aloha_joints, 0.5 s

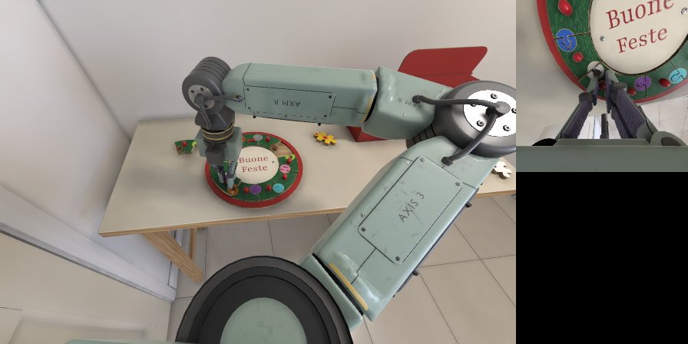R joints 52 109 -76 131 -67 88 87, 550 103 44, 0 0 -100, -12 -99 0, 11. Torso joints 568. Camera 231 5 471, 62 4 -78, 6 -100 0
[0.914, 1.896, -1.325, 2.289, -1.165, 1.534, 1.526, 0.09, 0.568]

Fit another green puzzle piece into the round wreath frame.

[0.911, 1.888, -1.347, 2.298, -1.186, 1.521, 1.526, 0.22, 0.568]
